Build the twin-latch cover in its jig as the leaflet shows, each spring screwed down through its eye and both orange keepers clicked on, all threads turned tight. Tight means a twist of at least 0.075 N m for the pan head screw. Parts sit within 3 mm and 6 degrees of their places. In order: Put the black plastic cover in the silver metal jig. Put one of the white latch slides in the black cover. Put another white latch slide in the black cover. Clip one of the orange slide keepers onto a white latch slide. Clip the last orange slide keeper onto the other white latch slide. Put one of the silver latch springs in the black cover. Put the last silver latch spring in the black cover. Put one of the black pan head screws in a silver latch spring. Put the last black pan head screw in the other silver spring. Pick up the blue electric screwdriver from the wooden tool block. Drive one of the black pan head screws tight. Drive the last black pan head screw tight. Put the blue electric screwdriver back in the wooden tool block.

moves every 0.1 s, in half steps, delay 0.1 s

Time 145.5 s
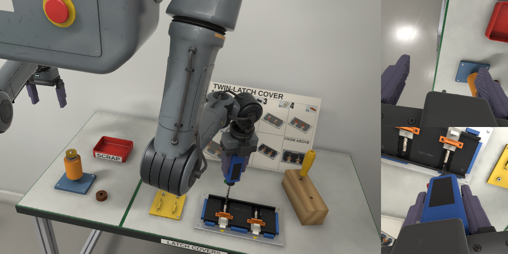C533 R546657435499600500404500472046e499594366 L391645496506600499598494480094e395597406

R502492500500488500500
R500492500500492500500
R500488500500496500500
R500486500500498500500
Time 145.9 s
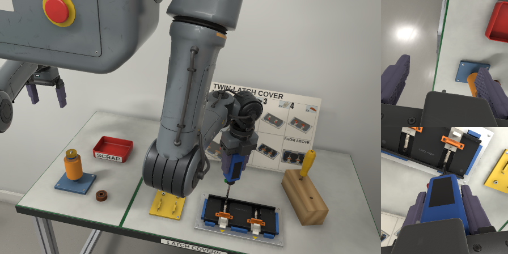C533 R546656435499600500406500465046e501593364 L391645496506600499598494480094e395597406

R502488500
R500492502
hold
hold
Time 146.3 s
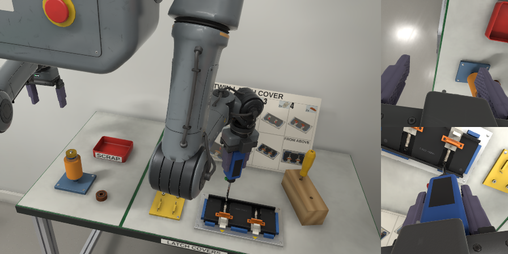C533 R546654435499600500407500464046e503593363 L391645496506600499598494480094e395597406

hold
R508476500500502500500
R518456500500504500500
R551456498500506500500
R581466498500508500500
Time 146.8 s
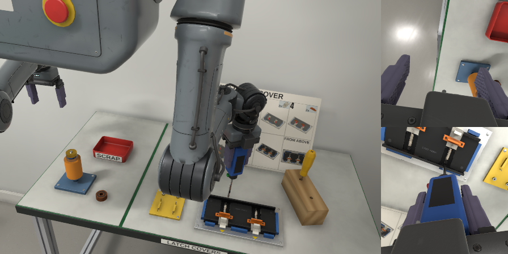C533 R548649436500600500406500466046e509593361 L391645496506600499598494480094e395597406

R596472501500508500500
R600476500500508500500
R598482499500508498500
R598488499500508498500
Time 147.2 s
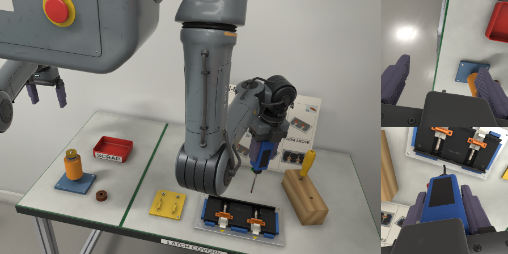C533 R568643435499600500404499472046e516595368 L391645496506600499598494480094e395597406

R596492499502508498500
R594494500502506498500
R592496500500506500500
R594498500500508500500
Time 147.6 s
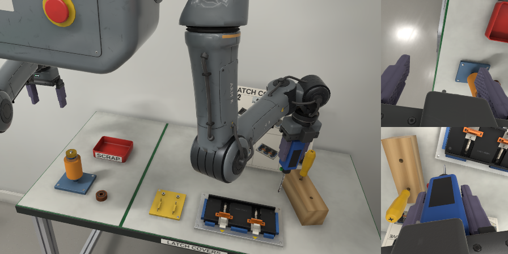C533 R589641435500600501403500477046e524596380 L391645496506600499598494480094e395597406

R592498500500508498500
R586498499500506498500
R565500499500506498500
R543504500
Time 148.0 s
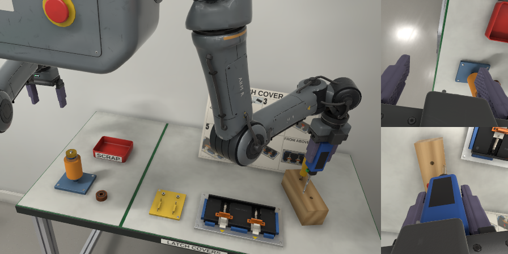C533 R609641435499600501402500483046e535594392 L391645496506600499598494480094e395597406

R520508500500502498500
R506506501
hold
hold
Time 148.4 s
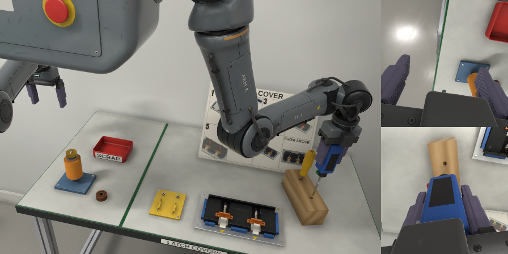C533 R615643435500600501401500485046e538593396 L391645496506600499598494480094e395597406

hold
R500506500
R500514500
R498514500
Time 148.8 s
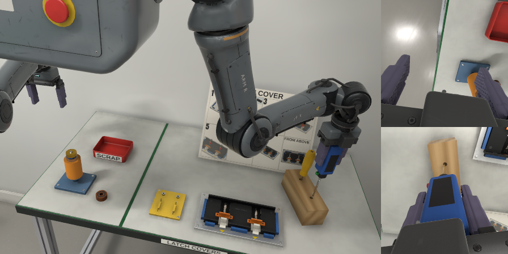C533 R614644435500600501401500485046e538593396 L391645496506600499598494480094e395597406

R498510500
R498506500
hold
hold
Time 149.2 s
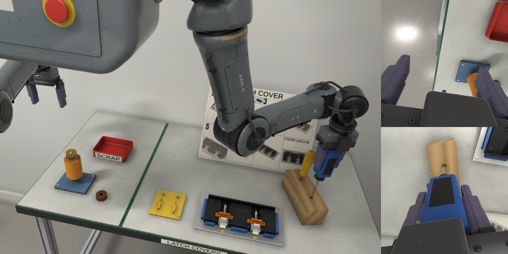C533 R614647435500600501401500485046e536594398 L391645496506600499598494480094e395597406

hold
R502514500
R502532500
R500544500
R500546500
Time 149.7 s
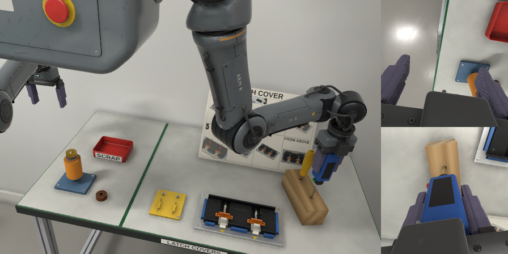C533 R614650435500600501401500485046e535594400 L391645496506600499598494480094e395597406

R500540500
R500530502
R500518500
R500508500
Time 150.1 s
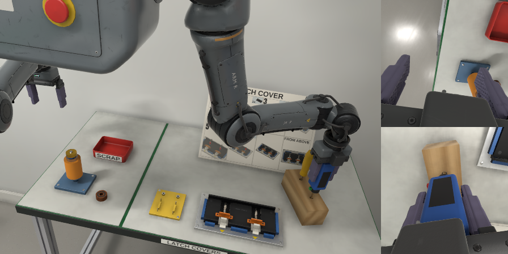C533 R614660435500600501401500485046e533593406 L391645496506600499598494480094e395597406

R502502500
hold
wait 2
R500500500500500500524
hold
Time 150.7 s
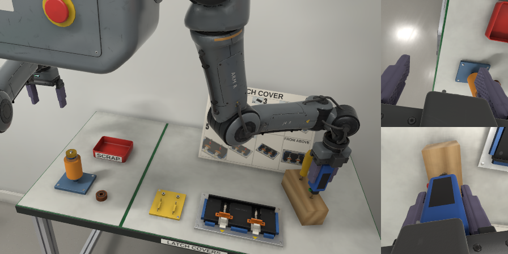C533 R614661435500600501401500485046e533593406 L391645496506600499598494480094e395597406

hold
hold
hold
hold
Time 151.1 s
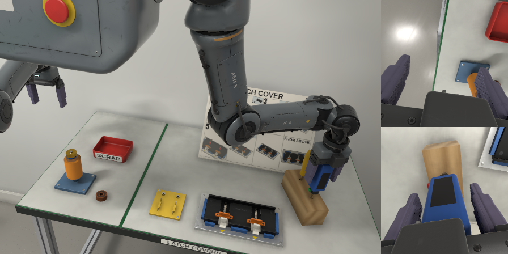C533 R614661435500600501401500485070e533593406 L391645496506600499598494480094e395597406

hold
hold
R500476500
R500452500
R502434500
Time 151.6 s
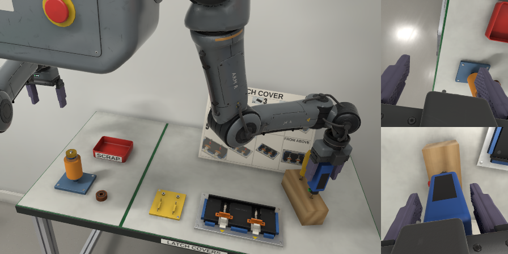C533 R614657435500600501401501485070e533593405 L391645496506600499598494480094e395597406

R500422500
R502418500
R500424500
R498442500
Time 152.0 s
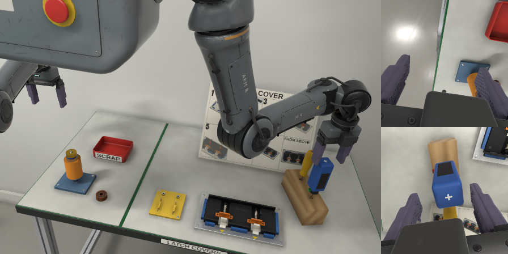C533 R614640435501600501401501485070e538593396 L391645496506600499598494480094e395597406

R500460500
R500478500
R500488500
R500496500
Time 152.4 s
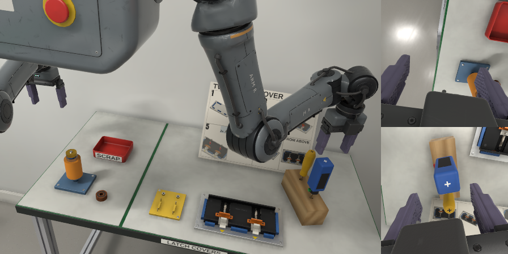C533 R614633435500600501401501485070e542592390 L391645496506600499598494480094e395597406

hold
hold
hold
hold
